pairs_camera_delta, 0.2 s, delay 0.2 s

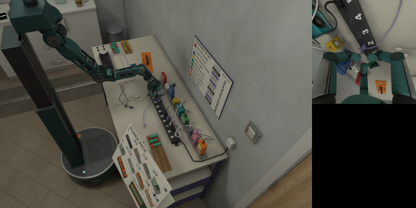R 8 -67 1591, 18 53 83, -80 -41 44, 18, tips 0 -17 137, 15 8 137, -15 9 137. Base. Camera 1298, 1 -64 -77

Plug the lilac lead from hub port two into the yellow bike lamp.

position x=-3 y=-7 z=-12 rotation rx=+0.0 ry=-0.3 rz=+0.1 grip=+1 thumb thumb_x=+0 thumb_y=+0 thumb_z=+0 index index_x=+0 index_y=+1 index_z=+0 middle middle_x=-1 middle_y=+0 middle_z=+0 | base forward=+0 left=+0 turn_left=+0.0
